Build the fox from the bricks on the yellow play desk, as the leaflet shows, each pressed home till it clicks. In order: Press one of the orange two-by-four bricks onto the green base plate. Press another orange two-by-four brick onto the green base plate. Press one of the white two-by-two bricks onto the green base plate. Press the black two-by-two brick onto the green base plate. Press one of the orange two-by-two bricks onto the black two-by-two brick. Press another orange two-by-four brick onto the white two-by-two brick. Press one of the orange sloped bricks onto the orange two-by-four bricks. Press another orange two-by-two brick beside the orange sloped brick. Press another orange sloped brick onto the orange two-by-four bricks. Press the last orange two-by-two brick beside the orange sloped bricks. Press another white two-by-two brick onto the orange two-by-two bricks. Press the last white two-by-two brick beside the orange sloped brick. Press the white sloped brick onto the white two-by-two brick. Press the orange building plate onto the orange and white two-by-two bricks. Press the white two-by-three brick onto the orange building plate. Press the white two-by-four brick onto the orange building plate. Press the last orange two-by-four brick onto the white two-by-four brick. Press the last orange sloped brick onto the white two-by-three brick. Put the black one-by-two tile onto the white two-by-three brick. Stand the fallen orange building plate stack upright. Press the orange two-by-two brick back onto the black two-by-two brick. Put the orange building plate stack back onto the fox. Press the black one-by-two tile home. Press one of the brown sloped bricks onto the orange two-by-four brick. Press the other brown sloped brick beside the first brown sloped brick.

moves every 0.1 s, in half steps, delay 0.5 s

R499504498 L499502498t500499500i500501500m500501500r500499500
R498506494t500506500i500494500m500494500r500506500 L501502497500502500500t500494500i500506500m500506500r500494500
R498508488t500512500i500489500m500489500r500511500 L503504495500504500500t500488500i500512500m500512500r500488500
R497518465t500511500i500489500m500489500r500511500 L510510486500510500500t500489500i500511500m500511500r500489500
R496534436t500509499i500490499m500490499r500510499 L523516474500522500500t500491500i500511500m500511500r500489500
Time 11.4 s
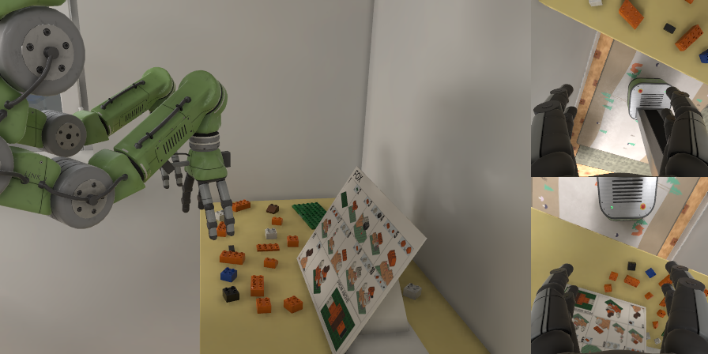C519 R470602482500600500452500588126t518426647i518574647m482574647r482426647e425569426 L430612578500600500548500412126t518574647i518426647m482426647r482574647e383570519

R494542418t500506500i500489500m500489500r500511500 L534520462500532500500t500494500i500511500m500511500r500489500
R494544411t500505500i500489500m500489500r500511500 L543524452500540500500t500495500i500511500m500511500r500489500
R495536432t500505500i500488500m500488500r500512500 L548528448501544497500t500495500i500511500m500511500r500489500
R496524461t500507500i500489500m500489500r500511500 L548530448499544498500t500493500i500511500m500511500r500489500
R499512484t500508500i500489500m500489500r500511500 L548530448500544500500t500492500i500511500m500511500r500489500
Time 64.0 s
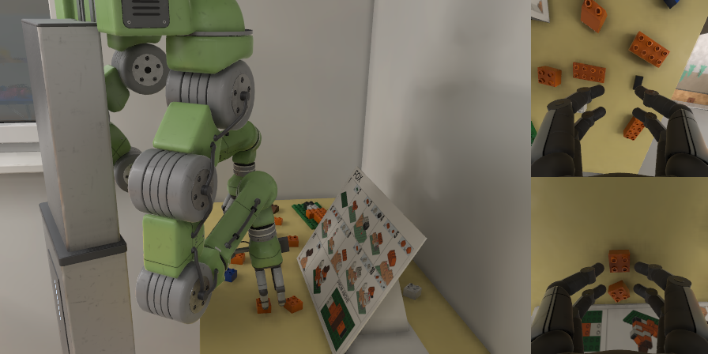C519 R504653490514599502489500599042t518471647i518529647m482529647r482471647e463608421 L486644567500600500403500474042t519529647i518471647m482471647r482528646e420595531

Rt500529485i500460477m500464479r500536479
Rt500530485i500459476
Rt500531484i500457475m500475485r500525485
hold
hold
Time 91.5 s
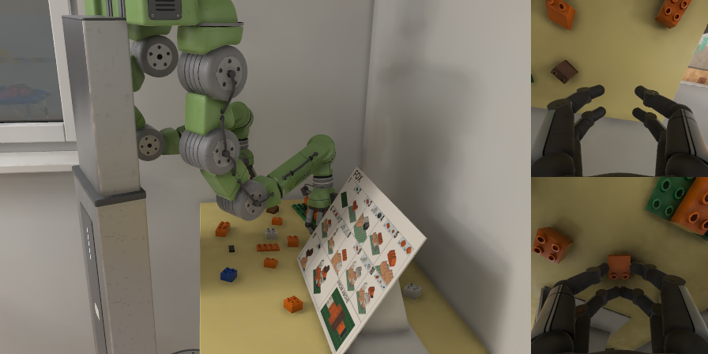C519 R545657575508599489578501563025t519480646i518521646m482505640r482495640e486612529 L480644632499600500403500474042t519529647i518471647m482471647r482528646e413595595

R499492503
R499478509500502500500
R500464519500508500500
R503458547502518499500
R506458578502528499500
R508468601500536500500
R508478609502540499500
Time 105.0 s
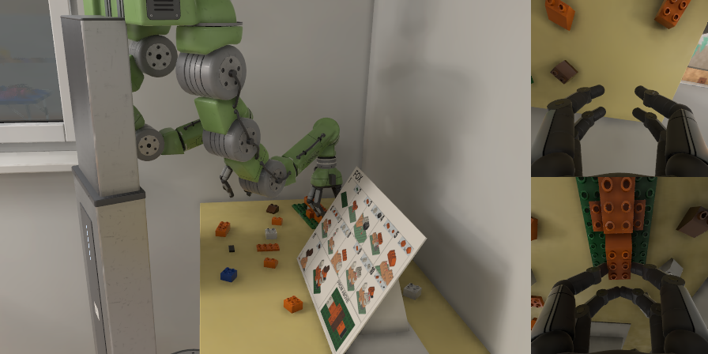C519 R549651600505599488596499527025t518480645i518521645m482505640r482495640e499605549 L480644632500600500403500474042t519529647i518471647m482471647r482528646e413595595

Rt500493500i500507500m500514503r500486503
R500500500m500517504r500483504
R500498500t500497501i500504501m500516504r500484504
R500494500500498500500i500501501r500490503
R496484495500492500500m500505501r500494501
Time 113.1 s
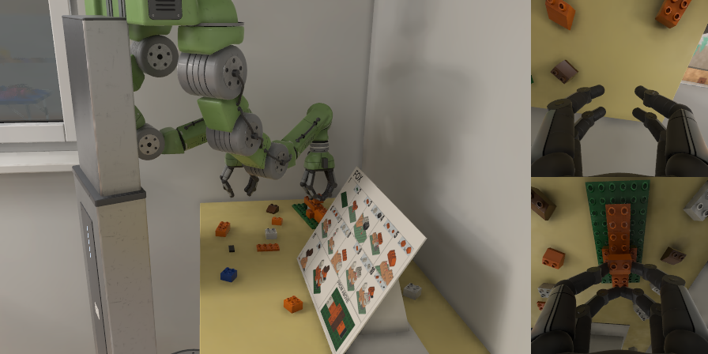C519 R545643616503599488596500527025t518481646i518521646m482506641r482496640e501597560 L480644632499600500403500474042t519529647i518471647m482471647r482528646e413595595

R499512498
R499510498
R500508500
R500508500
R500512500
R500516500
R501518497498500501500
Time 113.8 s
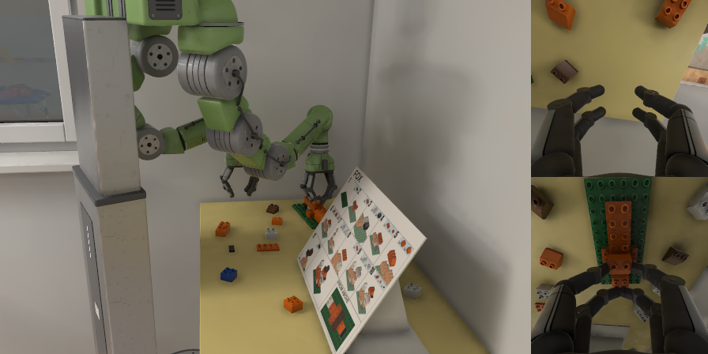C519 R545644615503599488596500527025t518481646i518521646m482506641r482496640e501598559 L480644632499600500403500474042t519529647i518471647m482471647r482528646e413595595

R501520497
R500518500
R499518498
R499520498
hold
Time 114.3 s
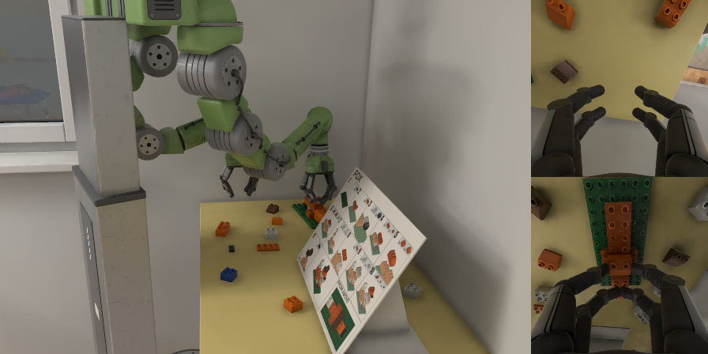C519 R545645615503599489596500527025t518481646i518521646m482506641r482496640e501598559 L480644632500600500403500474042t519529647i518471647m482471647r482528646e413595595

hold
R499516498t500516494i500476491m500487493r500513493
R499514498t500499500i500499500m500499500r500501500
R499512498i500501500m500501500r500499500
R499508498t500499500i500501500m500501500r500499500
R499500498t500499500i500501500m500501500r500499500
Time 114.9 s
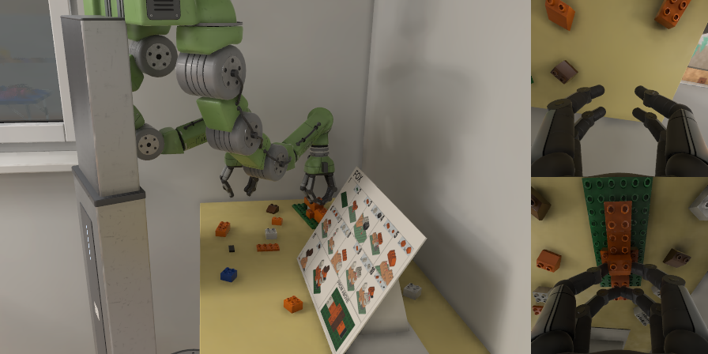C519 R545646616503599489596500527024t518481646i518521646m482506641r482496640e501598559 L480644632500600500403500474042t519529647i518471647m482471647r482528646e413595595

R499496498t500498500i500501500m500502500r500498500
Rt500492500i500507500m500514502r500485502
Ri500508500m500516503r500482504
R500498500t500496500i500505500m500515503r500483504
R502492499i500500501m500509503r500490503
R506474492m500506502r500494502
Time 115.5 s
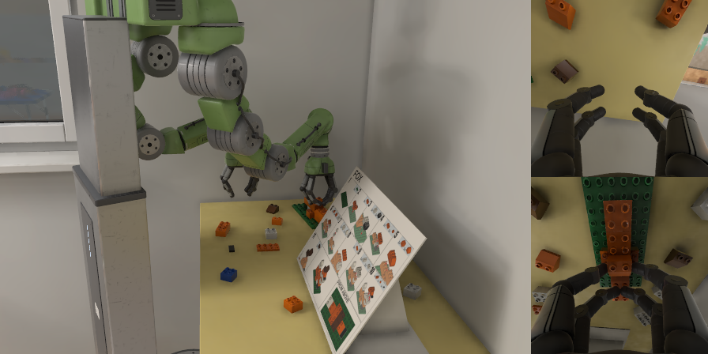C519 R545647615503599488596501527030t518478646i518524646m482508642r482493641e501598559 L480644632499600500403499474042t519529647i518471647m482471647r482528646e413595595

R511454482502500499500i500498500r500497501
R520440464504500501500
R529434448507500502500t500500501
R538430437507500502500
R545426426508500504500
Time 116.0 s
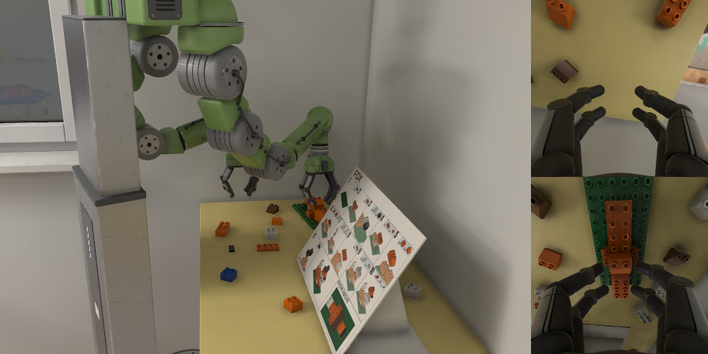C519 R545645615503599488596500527044t518471646i518531646m482525645r482474646e501597559 L480644632499600500403500474042t519529647i518471647m482471647r482528646e413595595

R545428424508500504500
R538438431507500502500
R528456449504500501500
R515478474
R507494489
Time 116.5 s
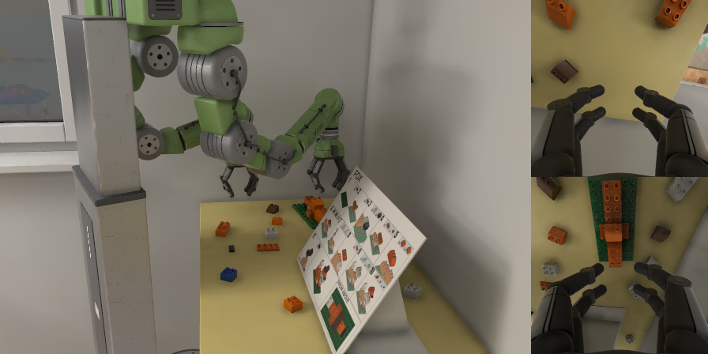C519 R551628605503600493596499527042t518471647i518529646m482528646r482472647e503593553 L480644632500600500403500474042t519529647i518471647m482471647r482528646e413595595

R503500497
R500502500500500500500
hold
hold
hold
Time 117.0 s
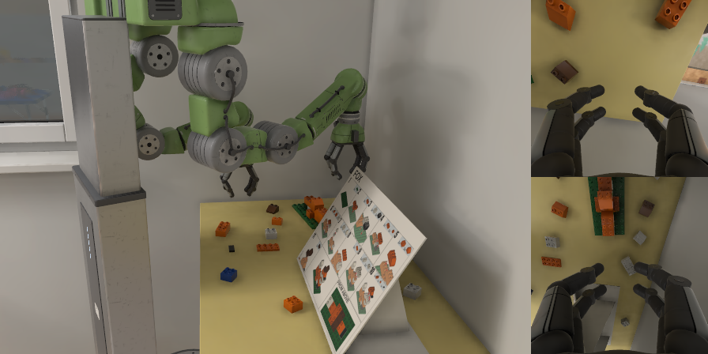C519 R560613590501600499596500527042t518471647i518529646m482528646r482472647e505580543 L480644632499600500403500474042t519529647i518471647m482471647r482528646e413595595

hold
R500496500e502470499 L498496501e503490501
R500484500e502456499 L498484501e503478501
R497470499e503450501 L499470498e503462501
R497460499e503444501 L499458498e503450501
R497450499e503434503 L497450499e503444501
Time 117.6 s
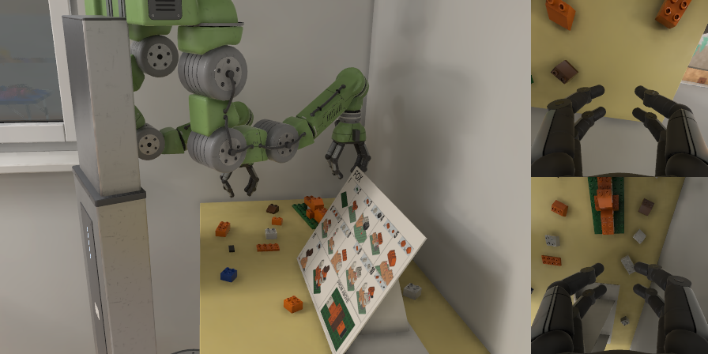C519 R560612589500600499596500527042t518471647i518529646m482528646r482472647e505580543 L480644632499600500403500474042t519529647i518471647m482471647r482528646e413595595

R499446498e505430503 L497446499e503442501
R500454500e505438503 L497454499e503446501
R500460500e503444503 L499462498e503450501
R497464499e503446501 L500464500e503452501
R499460498e503442501 L500460500e503450501
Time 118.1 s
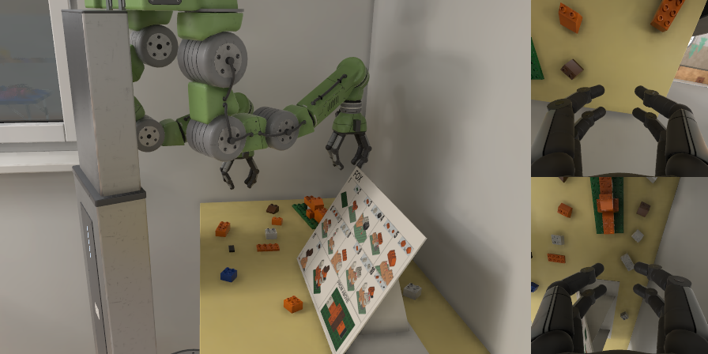C519 R560605589501600499596500527042t518471647i518529646m482528646r482472647e505572543 L480637632500600500403500474042t519529647i518471647m482471647r482528646e413589595

R499460498e503442503 L497460499e503448501
R500460500e503444503 L497460499e503450501
R498464501e503446503 L497462499e503452501
R497462499e503444503 L499462498e503452501
R499466498e503448501 L499468498e503454501
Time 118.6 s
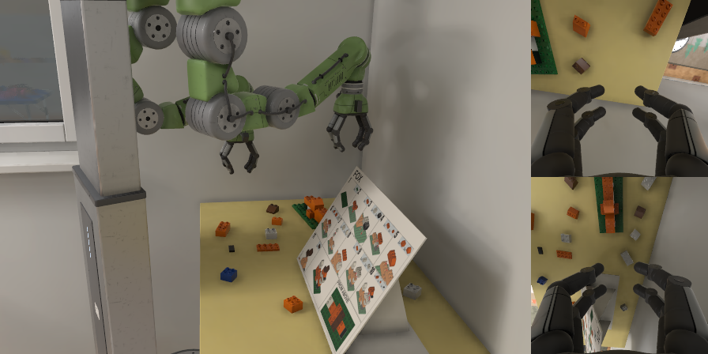C519 R560591589500600499596500527042t518471647i518529646m482528646r482472647e505559543 L480622632499600500403500474042t519529647i518471647m482471647r482528646e414576596

R499478498e503458501 L500478500e500460500
Re503472501 Le500476500
L497500499
hold
hold
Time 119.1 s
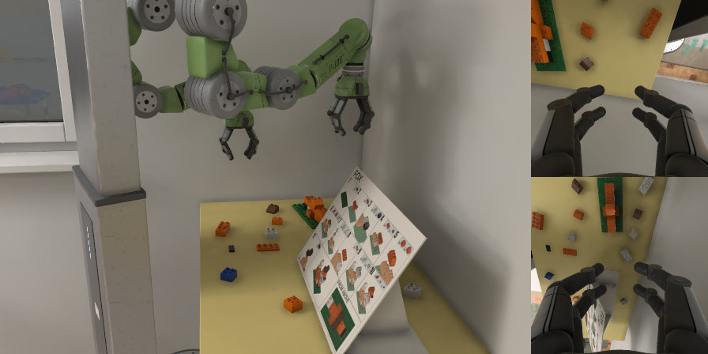C519 R560579589501600499596500527042t518471647i518529646m482528646r482472647e505547543 L480611632500600500403500474042t519529647i518471647m482471647r482528646e413564595

hold
B499498500
B496490500
B492479500
B487468500
B483458499
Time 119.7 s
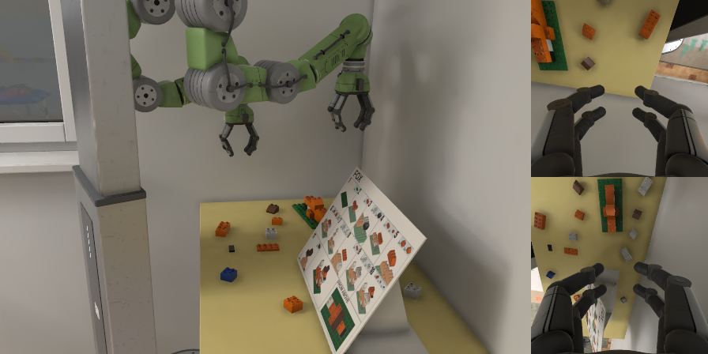C519 R560578589500600499596500527042t518471647i518529646m482528646r482472647e505544543 L480609632499600500403499474042t519529647i518471647m482471647r482528646e413560595

B480450499
B478445500
R500502500 B476443500
B476443499
B478445499
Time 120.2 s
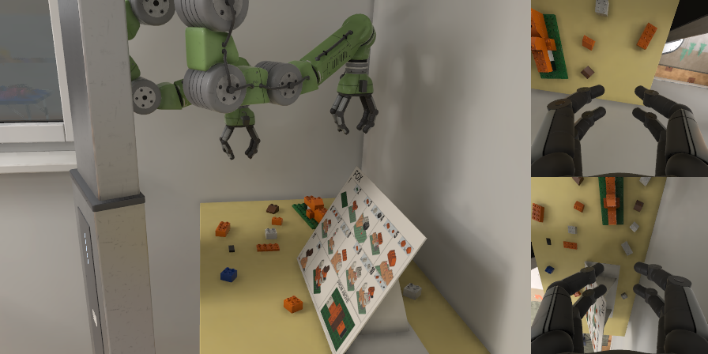C519 R562578579501600498596500527042t518471647i518529646m482528646r482472647e506544534 L482609622500600500404499474042t519529647i518471647m482471647r482528646e414560587

B480449500
B482456500
B485465499
B490475499
B494486500
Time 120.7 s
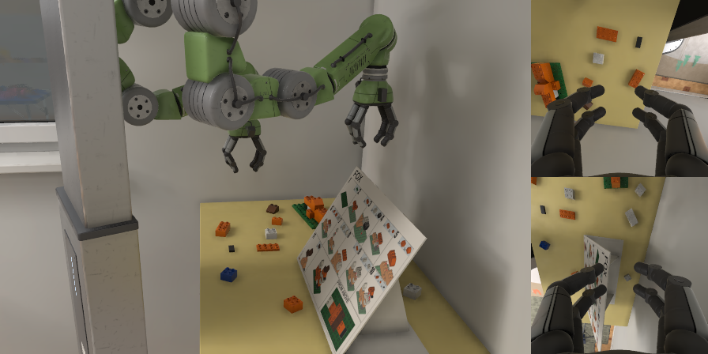C519 R566577545501600499596500527042t518471647i518529646m482528646r482472647e510543502 L486609588499600500403500474042t519529647i518471647m482471647r482528646e419560555

hold
hold
hold
hold
hold
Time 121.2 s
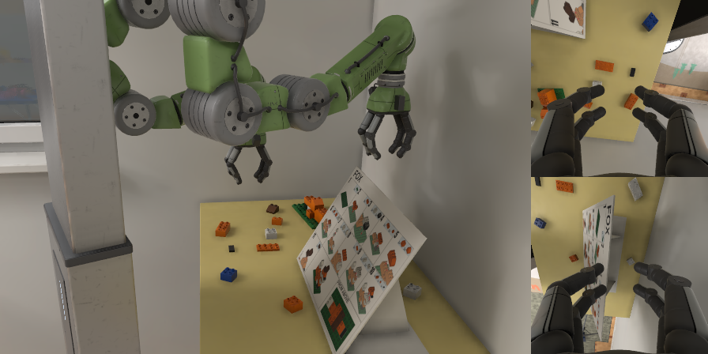C519 R569577522500600499596500527042t518471647i518529646m482528646r482472647e513543479 L489608565499600501403500474042t519529647i518471647m482471647r482528646e422560531

hold
L501504489
L503510484502498499500
L512522465503494501500
L519536441503492501500
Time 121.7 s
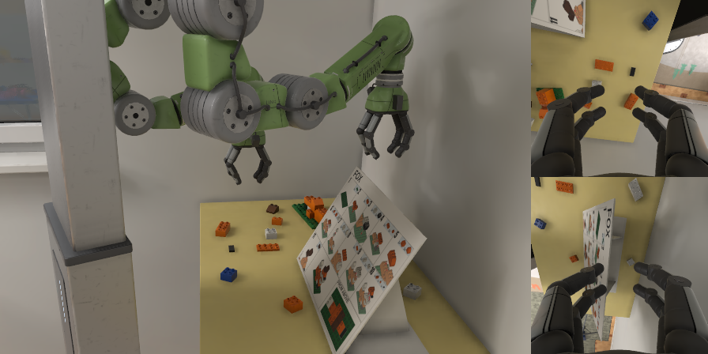C519 R569578524501600498596500527042t518471647i518529646m482528646r482472647e513543478 L489609567499600500403499474042t519529647i518471647m482471647r482528646e422560530

L527548415504490501500
L532554399504486501500
L534556392504486501500
L534558390504486501500
L536558391504486501500
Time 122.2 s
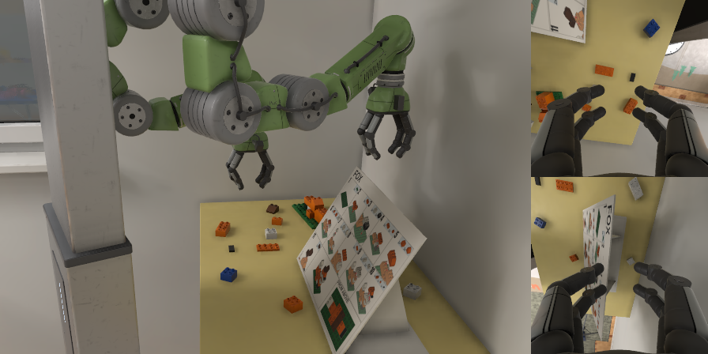C519 R569577523501600499596500527042t518471647i518529646m482528646r482472647e513543477 L491612560499600502404499471042t519529647i518471647m482471647r482528646e421560530

L536556391504486501500
L536558390503486501500
L538558391503486501500
L537556393503486501500
L534556398502486499500
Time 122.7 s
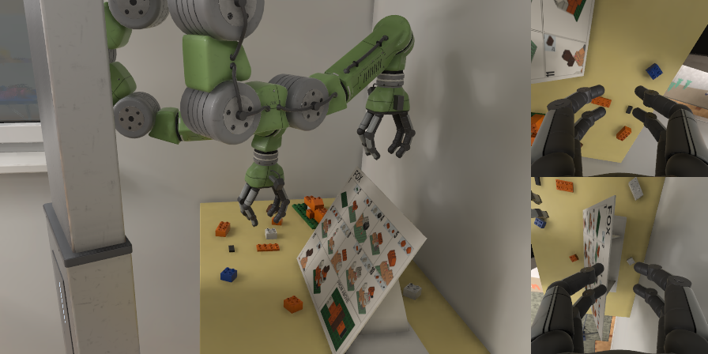C519 R569577523501600499596500527042t518471647i518529646m482528646r482472647e513543477 L500626533496600507408500460042t519529647i518471647m482471647r482528646e424562535

L526552420502488499500
L517542444500492500500
Re503484503 L511528469e522506484
L505516488
L499508498
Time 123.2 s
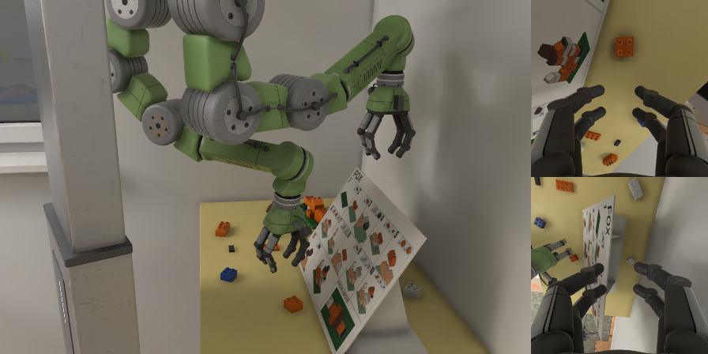C519 R569577523501600499596500527042t518471647i518529646m482528646r482472647e513543477 L510641504493599512414500448042t519529647i518471647m482471647r482528646e444565529

hold
hold
hold
hold
hold
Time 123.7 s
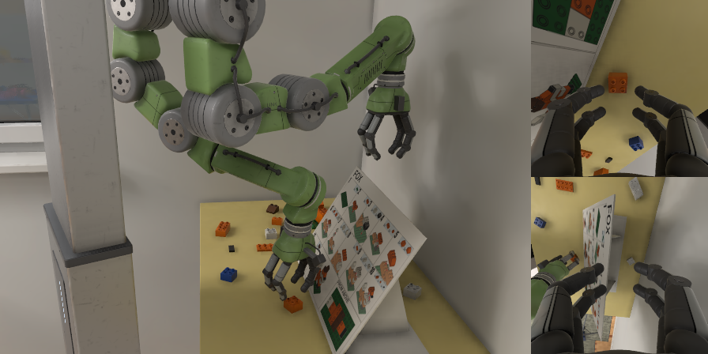C519 R569578523500600499596500527042t518471647i518529646m482528646r482472647e513543477 L514649494492599512417500444042t519529647i518471647m482471647r482528646e455567522

L500502500
hold
hold
L498502501
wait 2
L501506502
L499512504500498500500
L500518506
L501522504
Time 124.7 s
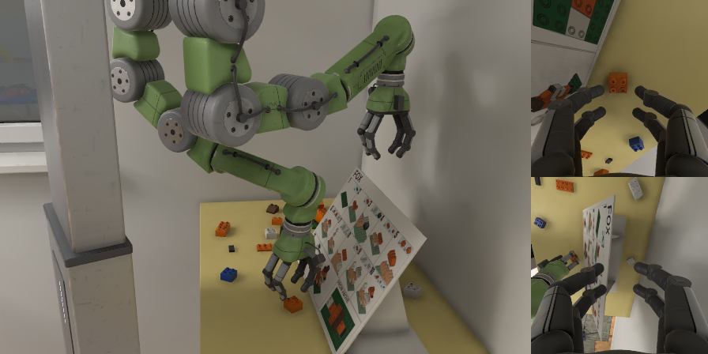C519 R569577523500600499596500527042t518471647i518529646m482528646r482472647e513543477 L514649494492599512417500444042t519529647i518471647m482471647r482528646e454567522

L499524503
L498524501t500497500i500503500m500503500r500498500
L500520500t500492500i500508500m500509500r500492500
L500514500t500488500i500512500m500512500r500489500
L500508500t500497499i500505499m500505499r500496499
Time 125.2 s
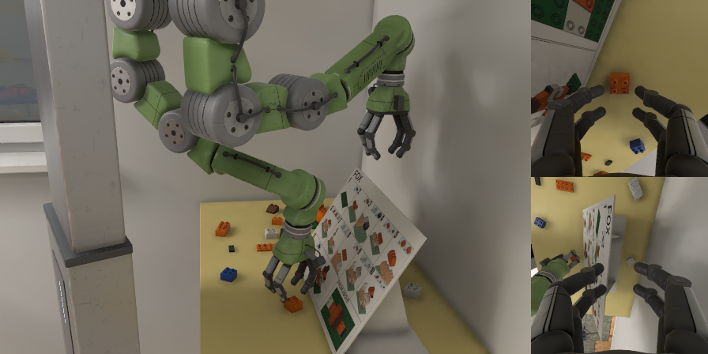C519 R569577523500600499596500527042t518471647i518529646m482528646r482472647e513543477 L514652495492599512417500444042t519529647i518471647m482471647r482528646e455567522

Lt500487495i500519493m500518493r500482494
Lt500476488i500534483m500531483r500469484
Lt500469484i500542476m500536478r500464478
Lm500523485r500476485
Lt500470485i500543476m500524486r500476486
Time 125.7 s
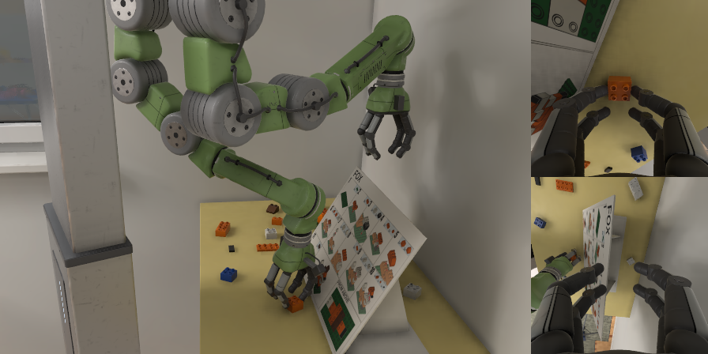C519 R569577523500600499596500527042t518471647i518529646m482528646r482472647e513543477 L514656495492599512417500444028t519521647i518477647m482480647r482521646e456569522

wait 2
L497498499
L498492501
L498478507500502500500
L497466516497508499500
L494460540492520496500
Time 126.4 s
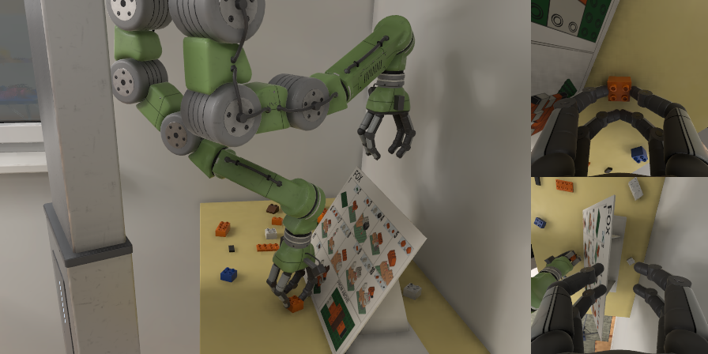C519 R569577523500600499596500527042t518471647i518529646m482528646r482472647e513543477 L514656495492599512417500444025t519520645i518479646m482496640r482506641e456569522

L489462564487530494500
L487472576485534494500
L489482575487534494500
L493492551492524496500
L497498524497512499500
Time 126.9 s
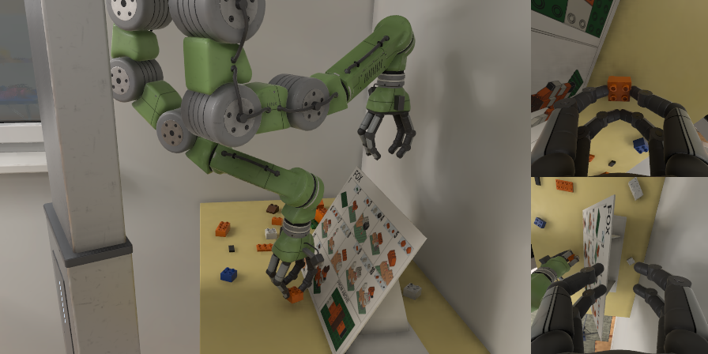C519 R569577523500600499596500527042t518471647i518529646m482528646r482472647e513543477 L514650498494599510415500448025t519520645i518479646m482496640r482506641e453568523

L501502508
hold
L497504499
hold
hold
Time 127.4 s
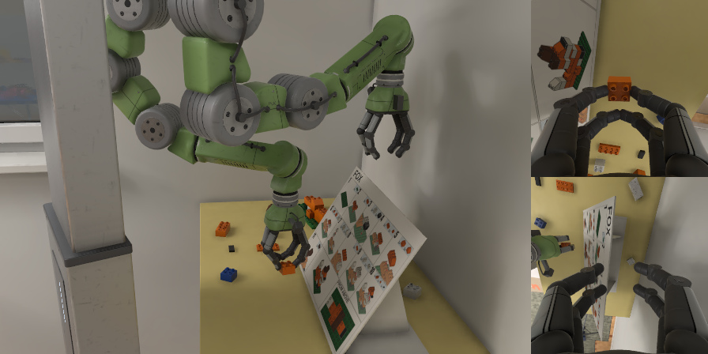C519 R569577524501600499596500527042t518471647i518529646m482528646r482472647e513543477 L512644514500600500404500472025t519520645i518479646m482496640r482506641e439569533

hold
B501503500
B504511500
B509523500
B514534500
